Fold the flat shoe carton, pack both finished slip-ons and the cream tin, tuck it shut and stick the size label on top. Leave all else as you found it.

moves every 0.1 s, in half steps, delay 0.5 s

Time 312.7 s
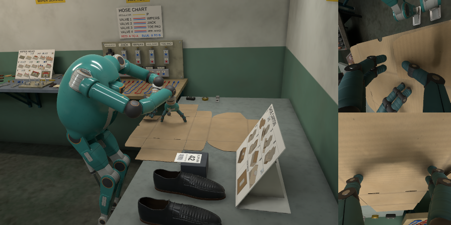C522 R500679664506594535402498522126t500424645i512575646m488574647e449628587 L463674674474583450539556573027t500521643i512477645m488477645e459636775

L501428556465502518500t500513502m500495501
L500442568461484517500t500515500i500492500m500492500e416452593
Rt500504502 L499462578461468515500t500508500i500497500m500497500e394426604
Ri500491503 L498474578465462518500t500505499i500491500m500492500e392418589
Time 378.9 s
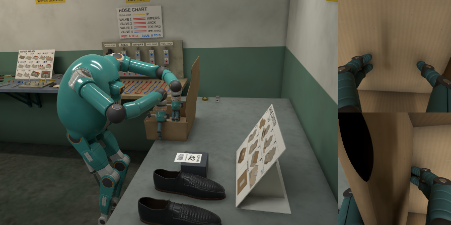C522 R483676604496599485522515596053t500471645i512541647m488541647e433621558 L506678655501600500522499597093t500556645i512445647m488446647e485617727

Rt500505500 Lt500495500
Rt500505500
Rt500505500 Lm500501501
Rt500505500
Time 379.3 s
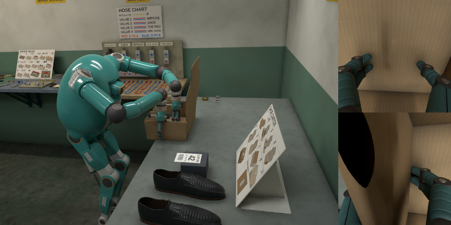C522 R483676603497599485522515596049t500474645i512541647m488541646e433621558 L506678655501600501522499597093t500556646i512445646m488446647e485617727

Rt500505500
Rt500505500
Rt500505500
Rt500505500 Lm500501500
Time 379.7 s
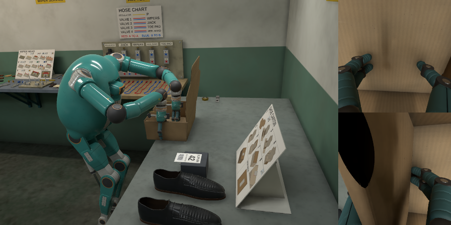C522 R483676603497599485522515596044t500480645i512541646m488541646e433621558 L506678655501600501522499597093t500556646i512445646m488446647e485617727

Rt500505500
Rt500505500
Rt500505500
Rt500503500i500499501
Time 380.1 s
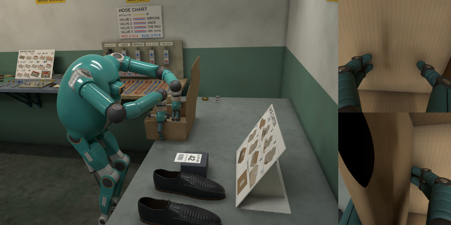C522 R483676603497599485522515596039t500485645i512541646m488541646e433621558 L506678655501600500522499597093t500556645i512445646m488446647e485617727

Rt500507496i500492500m500492500
Rt500515492i500485499m500485499
Rt500520487i500480497m500480497
R501500502i500486497m500486497
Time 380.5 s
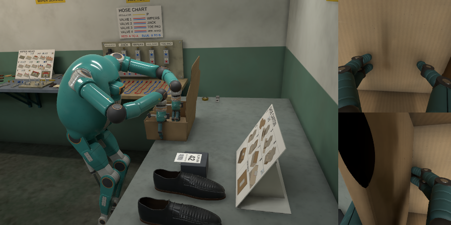C522 R483676603497599485522515596033t500491645i512541646m488541646e433621558 L506678655501600501522499597093t500556645i512445646m488446646e485617727

Rt500522488i500485497m500485497 Lm500500501
Li500501501
hold
R501498504506500499500 Li500501500
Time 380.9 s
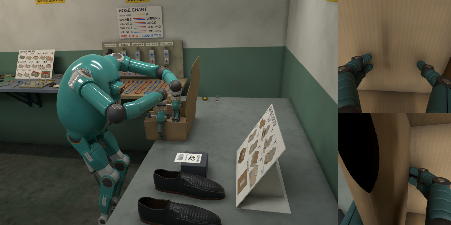C522 R483676603496599485522516596022t500495644i512534646m488534646e433621558 L506678655501600501522499597093t500556645i512445646m488446646e485617727

R501496504513500497500i500489498m500489498
R501494502517500496500
R501492502521500497500t500522487i500491498m500491498
R501490502522500495500
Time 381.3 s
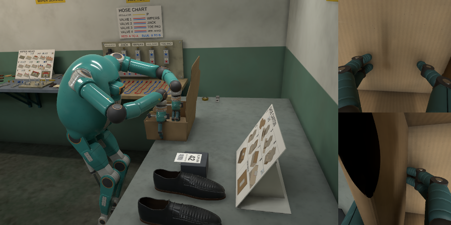C522 R483676603496599484522517596017t500496644i512530646m488530646e434621558 L506678655501600500522499597093t500556645i512446647m488446647e485617727

R501488502522500495500 Lt500494501i500499500
R503488505520498495500e480492481 Lm500499500
R505486505517498496500t500521488i500487497m500487497
R504488507513500497500t500522488
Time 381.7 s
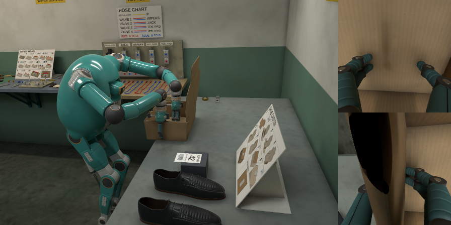C522 R483676603498600491522510597015t500495645i512528646m488528646e432621557 L506678655501600500522500597092t500556645i512446647m488446647e485617727

R504490507i500488497 Li500498500
Rt500522486i500491497m500491497
Rt500523486 Lm500498501
Rm500493498
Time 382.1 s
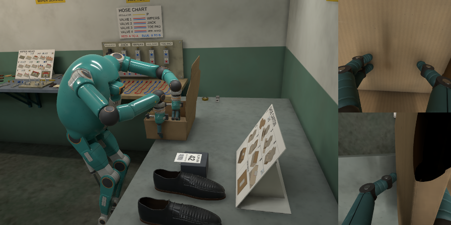C522 R482675602501600504522496597012t500498644i512528646m488528646e426621552 L506677655501600499523501597092t500556646i512447646m488447646e485617728

Ri500493498
Lt500495501
Rt500512494i500496499m500496499
Rt500499500i500499500m500499500 Li500498501
Rt500499500i500501500m500501500 Lm500497501
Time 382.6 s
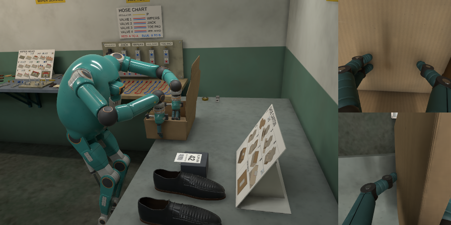C522 R482675602501600506523494597008t500499645i512524645m488524645e425621551 L506677655501600499523501597092t500555646i512446646m488447646e485617728

Rt500499499i500503500m500503500 Li500500501m500497500
Rt500499498i500505500m500505500 Li500501500m500499500
Rt500491498i500509500m500509500 Lt500496501i500499500
Rt500476498i500512501m500512501 Lt500494500i500502500m500502500
Rt500475498i500508501m500508501 Lt500491500i500505500m500505500
Rt500485500i500503501m500503501
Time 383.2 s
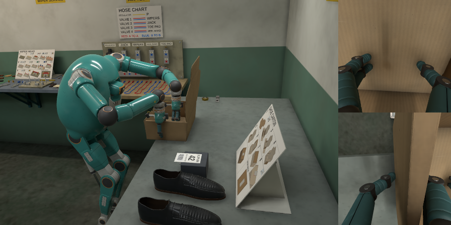C522 R483673603502600507522492597014t500494647i512525645m488524646e425621551 L506678655501600500522499597094t500555646i512444647m488445647e485617727

Rt500496500i500497500m500497500 Lm500506501
Ri500495500m500495500 Lt500492501m500505501
Rt500502501i500494500m500494500 Lt500495501i500503501m500503501
Ri500494500m500495500 Lt500496500i500501500
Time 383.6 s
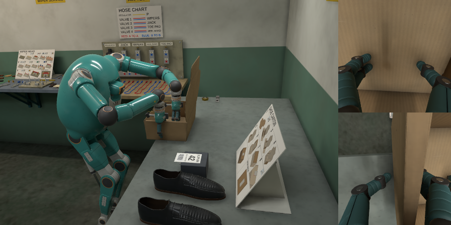C522 R483673603502600508522492597038t500479645i512534646m488534646e425621551 L506678655501600501522499597094t500555646i512444647m488445647e485617727

Ri500496500m500496500 Lt500497500m500501500
Lt500498500i500499500
Lt500498501
R502502500496500501500
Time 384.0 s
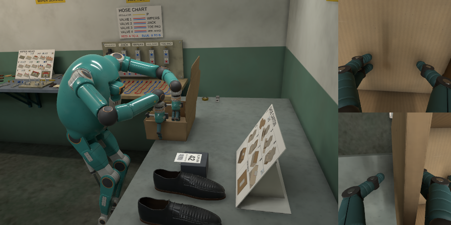C522 R483673603502600508522492597045t500470645i512533646m488532647e425621551 L506678655501600500522499597092t500555645i512446647m488446647e485617727

R502506500489500503500 Lt500499501
R501510502480500505500
R501514502474500506500
R503512503474500504500
R502508500481500504500
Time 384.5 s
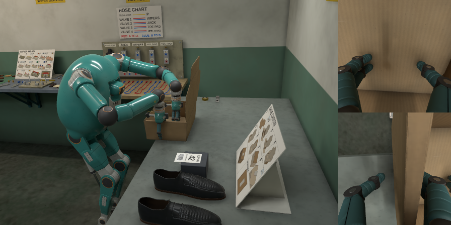C522 R483673603502600508522492597039t500471646i512528646m488528647e425621551 L506678655501600500522500597092t500555645i512446647m488446646e485617727

R500506500489498503500
Lm500500501
R502504500498500500500
hold
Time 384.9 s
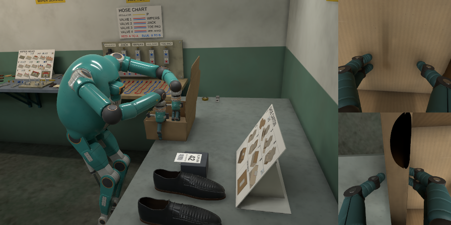C522 R483675603499600495522506597039t500471646i512528646m488528647e430621555 L506678655501600500522499597092t500556645i512446647m488446646e485617727

Rt500506500i500495500m500495500
hold
Rt500506500i500495500m500495500
Rt500506500i500495500m500495500
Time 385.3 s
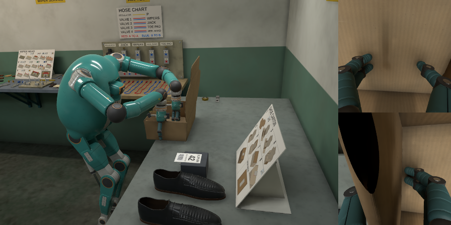C522 R483676603497599485521515596039t500471646i512528646m488528647e434620558 L506678655501600500522499597092t500555645i512446647m488446647e485617727

R500502498t500506500i500495500m500495500
Rt500506500i500495500m500495500
Rt500506500i500501500m500499500
Rt500506500i500501500m500501500
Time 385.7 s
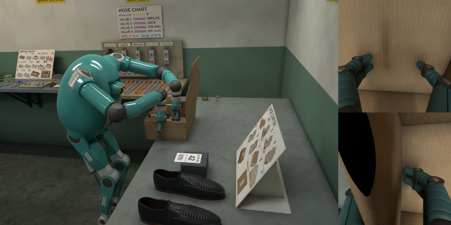C522 R483676603497599484522516596032t500475646i512525646m488525647e434620558 L506678655501600500522500597093t500556645i512445647m488446647e485617727

Rt500506500m500501500
Rt500506500
Rt500506500
Rt500506500
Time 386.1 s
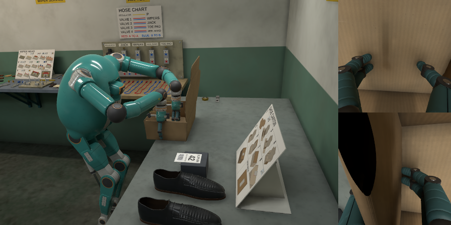C522 R483676603497599485522516596021t500482646i512521647m488520647e434620558 L506678655501600500522500597093t500556645i512445647m488446647e485617727

Rt500505497i500495498m500495498
Rt500511493i500488496m500488496
Rt500518488i500482493m500481493
Rt500519488i500482494
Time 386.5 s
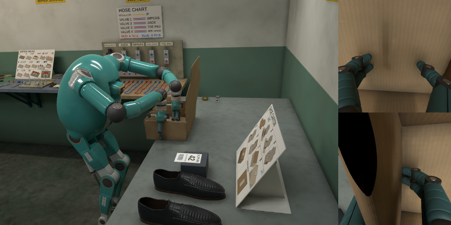C522 R483676603497599484522516596014t500490646i512522647m488522647e434620558 L506678655501600500522500597093t500556645i512445647m488446647e485617727

Rt500519489
R502498500502500500500t500519489i500487496m500487495
hold
R502500500
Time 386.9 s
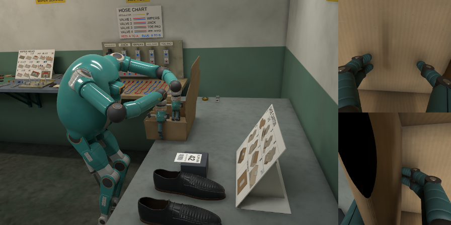C522 R483676603497599484522516596006t500494644i512518645m488518646e434620558 L506678655501600500522500597093t500556645i512445647m488446647e485617727

R502498499504500499500
R500496498511500498500
R500492498517500496500
R500488498519500496500
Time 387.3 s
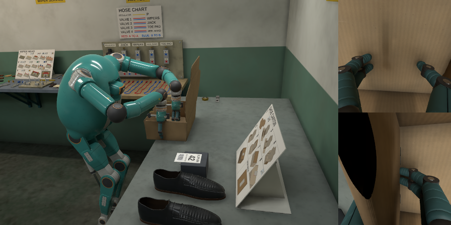C522 R483676603496599484522516596004t500495644i512516645m488516645e434620558 L506678655501600500522500597093t500556645i512445647m488446647e485617727

R501488496521500497500t500521487i500487495m500487495
R500486498522500495500
R502486500520500495500
R502486500517500496500 Lm500499500
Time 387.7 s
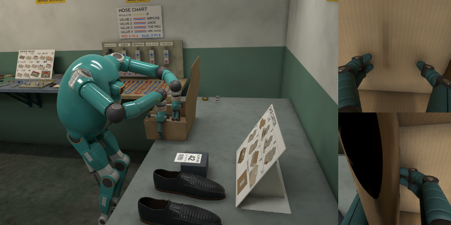C522 R483676603498599489522511597004t500494645i512515645m488515645e432621556 L506678655501600500522500597093t500555645i512445647m488446647e485617727

R502488500511500498500
R502490500504500499500
Rt500519489i500485494m500485494
hold
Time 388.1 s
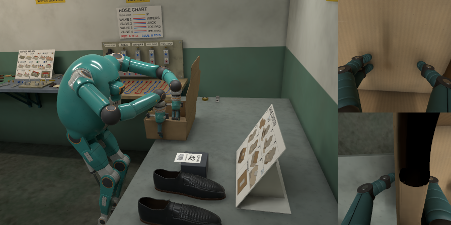C522 R483674603501600502522498598004t500495644i512516646m488516646e428621553 L506677655501600499522501597093t500556645i512445647m488447647e485617728

hold
R501506502498500501500t500516492i500488495m500488496
R501518502496500501500t500513493i500490495m500490496
R501524502494500501500t500512494i500491496m500491497
R501524502493500502500t500511495i500492497m500492497 L501516504t500495500i500501500m500501500
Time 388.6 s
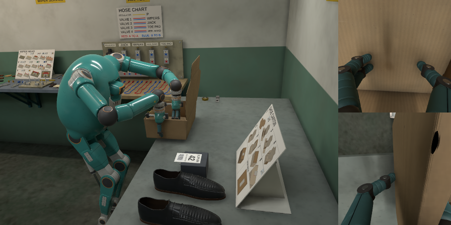C522 R483673603502600507522492597004t500495644i512516646m488516646e425621551 L506677655500600498522502597093t500556645i512445646m488447646e485617728

R501526502495500503500t500510496i500493498m500493498 L513502507499500498500t500491501i500504501m500504501
R500532502495500503500t500509496i500494498m500494498 L531490510496500491500t500487501i500507501m500508501
R500534502493500502500t500510495m500493498 L559488512494500482500t500487501i500509501m500509501
R500536502491500504500 L574494516494500476500t500491500i500507500
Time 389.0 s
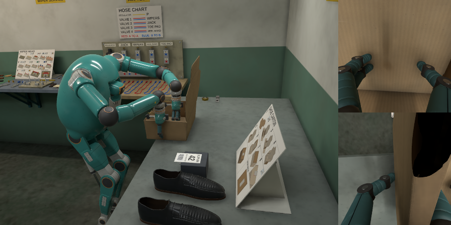C522 R483676603502600504522495597004t500495644i512516646m488515646e426622552 L506678655501600501522499597093t500556645i512445647m488446646e485617727

R498538501488500507500t500509496m500493498 L568502517495500478500t500494499i500506500m500505500
R498538501484500508500 L551502512496500485500t500505499i500504499m500505499e503490513
R497538503480500507500 L530502505498500491500t500498499i500511499m500510499
R496538501477500509500 Lt500496500m500505499
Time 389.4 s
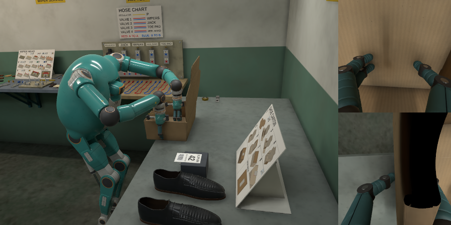C522 R483677603502600502522498598004t500494644i512516645m488516646e427622553 L511676656506600499522500597079t500546646i512449647m488451647e485616728

Lt500495500i500505500m500505500
R495538503t500506497 Lt500496500i500504500m500504500
Lt500496500i500503500m500504500
R495538503482502508500 Lt500498500i500502500m500502500
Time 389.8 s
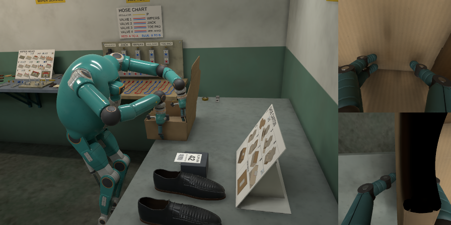C522 R484677603501600498522502598005t500497644i512519646m488518646e428622554 L523676659520598496522500597068t500542645i512456647m488458647e485614732

Lt500496500i500503500m500503500
Lt500501500i500500501m500500501
Rm500490497 Lt500501500i500499500m500499500
Li500499500m500499500
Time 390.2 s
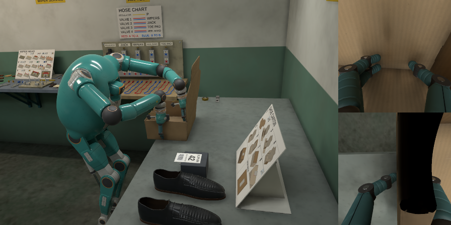C522 R484677603501600496521503598005t500497643i512520646m488519646e429622555 L524676659521598496522500597056t500537645i512464647m488464647e485614732

L506502499
hold
L506502499
hold
hold
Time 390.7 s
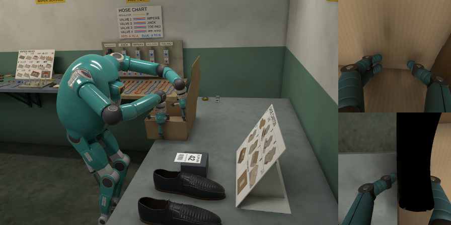C522 R484677603501600496521504598005t500497643i512520646m488519647e429622555 L524676659521598496522500597053t500535645i512466647m488466647e485614732

hold
R494524501
R496510501 L506502499
R511508498484502506500 L519502496
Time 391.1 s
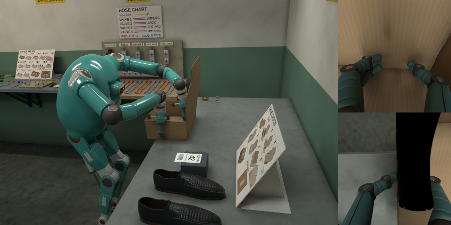C522 R484677603501600495521504598005t500498643i512520646m488519647e429622555 L524676659521598496522500597053t500536645i512466647m488466647e485614732

R527508492 L535500492
R538510487 L544502490
R542510488 L546504487
R542510488 L546504487
R540510487493502502500 L546504489
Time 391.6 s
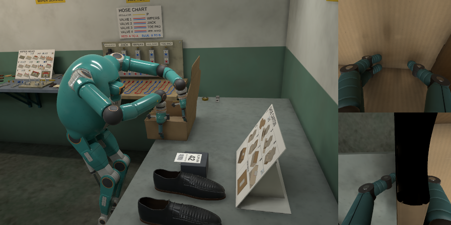C522 R484676603500600495521505598005t500498643i512520647m488520647e430622555 L525676659520598496522500597053t500536645i512466647m488466647e485614732

R536510486 L542504490500502500500
R528510488t500504498i500492498m500491497 L533502492
R514508493t500501499i500497499m500497499 L509488498
R503506497t500499500i500501500m500501500 L487466503
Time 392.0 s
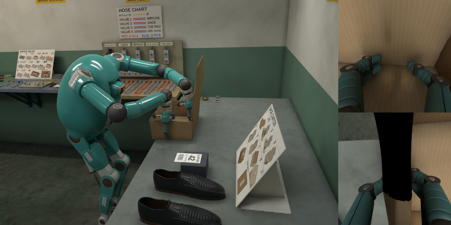C522 R492676602499600492522508597005t500498643i512520647m488520647e435620559 L534676657520598496522500597053t500536645i512466647m488466647e486613725

R499496498t500498500i500502500m500502500 L471440509
R497482497t500499500i500500499m500499500 L466424514
R499458498t500498500i500501500m500501500 L465410516e510456542
R498436500t500496500i500503500m500503500 L467404517e508450535
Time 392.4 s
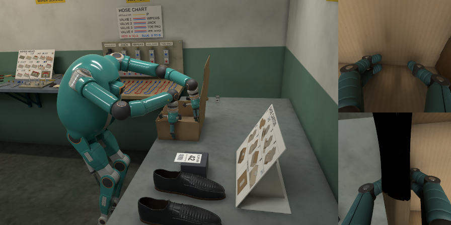C522 R500676600498600492523508597005t500498643i512520647m488520647e439619563 L542676655520598495524500597053t500536645i512466647m488466647e485612717

R498416500498500501500t500479501i500512500m500513499e512444493 L467402517e505450530
R500402498t500487502i500503500m500503499e515418489 L472408524t500501500i500499500m500499500
R499400498t500482501i500509499m500508499e511410490 L496448561500496500500
R491404494t500490501i500505500m500503500e499412487 L519486601500492498500t500502500i500498500m500498500
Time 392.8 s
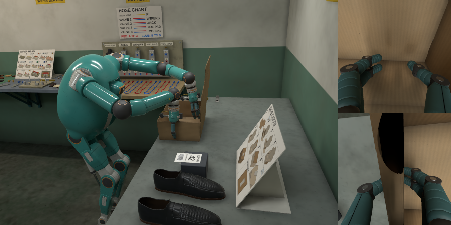C522 R500674599498599490523510597010t500496643i512523647m488523647e440618564 L537663656521598495523500597053t500536645i512466647m488466647e487607724

R461428468506502499500t500484501i500513500m500512500e462440454 L528502620500492498500m500498500
R424462438513500499500t500493500i500506500m500505500e422474421 L527506618500492500500t500503500i500497500m500497500
R411480425513500499500t500488500i500512500m500512500e403486417 L525506615500492498500
R418480431513500499500t500494500i500506500m500506500e402482429 L529502618500492498500t500503500i500497500m500497500
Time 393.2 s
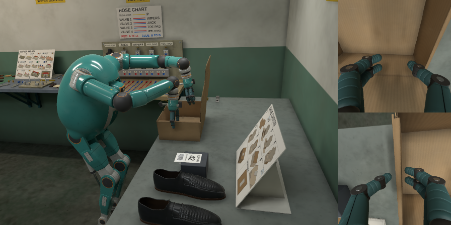C522 R501656599498599489523512597031t500482645i512530647m488530647e442606562 L530642661521598495523500597053t500536645i512465647m488466647e488596732

R438486452510500500500t500488500i500511500m500511500 L528506620500492498500
R460494470506500501500t500492500i500505500m500505500 L528508620500492498500t500502500i500497500m500497500
R481494483i500501500m500501500 L531502619500492498500t500502500i500498500
Ri500496500m500497500 L529504618502490499500t500503500i500497500m500497500
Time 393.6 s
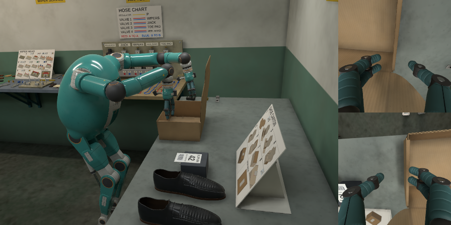C522 R492640592499600493523507597053t500468646i512538647m488537647e434593552 L535641685522597496517500599057t500538645i512464647m488464647e485595751

R500502500 L529504618500490498500t500502500i500498500m500498500e466486547
L528504620500492498500t500503500i500497500m500497500
L528504620501492496500t500502500i500498500m500498500
L529506618501492496500t500502500i500498500m500498500
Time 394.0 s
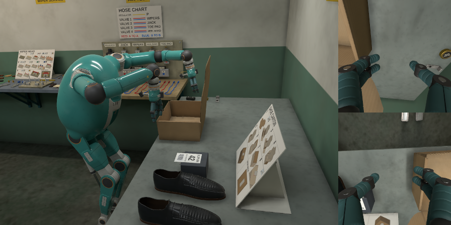C522 R478636581500600499523500597073t500457646i512548647m488547647e416589540 L542641711524597497511500599062t500540645i512461647m488461647e478594768

L532512615500492498500i500498500
L536524606500492498500
L539554569500494498500i500499500m500499500
L542574531
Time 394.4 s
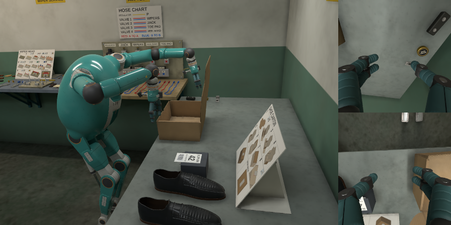C522 R477636581500600500523500597072t500455646i512545647m488544647e416589540 L548642738525597499505500600067t500543645i512458647m488458647e470592779

L534570506
L521546497
L509524496
L502508499
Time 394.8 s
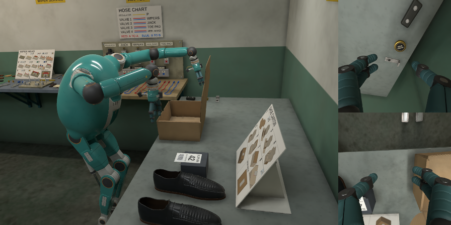C522 R477636581500600500523500597072t500455646i512544647m488544647e416589540 L556646765527596500498501600071t500545645i512456647m488457647e468595781

hold
hold
hold
hold
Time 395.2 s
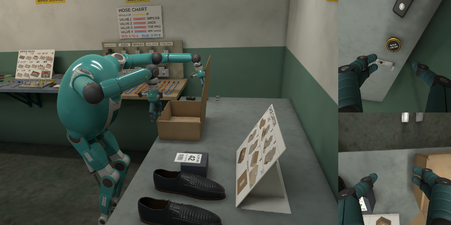C522 R477636581500600500523500597072t500455646i512544647m488544647e416589540 L563659767527596500498500600071t500545645i512456647m488456647e472601776

L498498500
hold
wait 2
L500522502500498500500
L500542502500496500500
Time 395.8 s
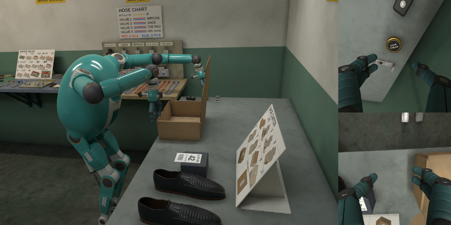C522 R477636581500600500523500597072t500455646i512544647m488544647e416589540 L563659767528596501498500600071t500545645i512456647m488456647e472601776

L501552502e504518493
L502552500500498500500e504516491
L500548500
L498544500
L500540502
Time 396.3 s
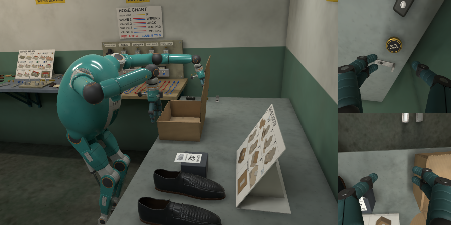C522 R477636581500600500523500597072t500455646i512544647m488544647e416589540 L563660767528596501497500600071t500545645i512456647m488456647e472601776

L500534502
L500520500
Lt500496500i500504500m500504500
Lt500488500i500512500m500512500
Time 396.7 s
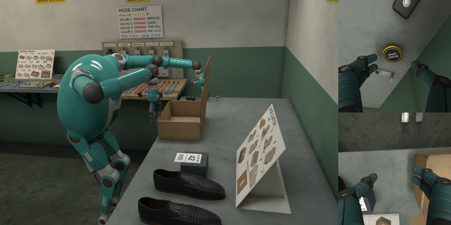C522 R477636581500600500523500597072t500455646i512544647m488544647e416589540 L563671767527596501495500600071t500545645i512456647m488456647e473606774

Lt500488500i500513500m500512500
Lt500488500i500512501m500512500
Lt500488500i500512501m500512500
Lt500495500i500512500m500505500
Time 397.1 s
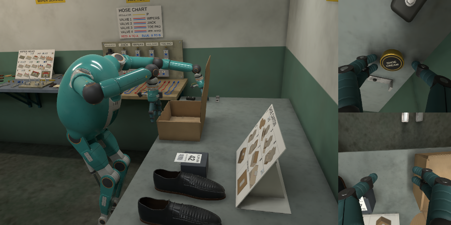C522 R477636580500600500523500597072t500455646i512544647m488544647e416589540 L563677767528596501495501600071t500545645i512456646m488456647e473609773

Lt500501500i500512500m500501500
Lt500501500i500512500
Li500512500
L498510508i500512500
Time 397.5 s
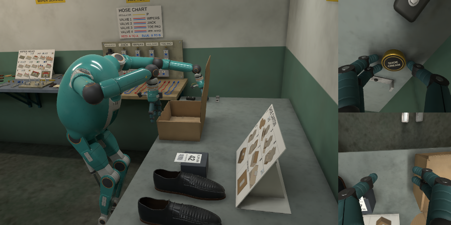C522 R477636580500600500523500597072t500455646i512544647m488544647e416589540 L563677766528596500495501600052t500533645i512460646m488468647e473609773

L498510508t500499500i500501500m500502500
Lt500492498i500504499m500506499
L498508508t500486496i500509498m500511497
L499486506t500483495i500514498m500513497
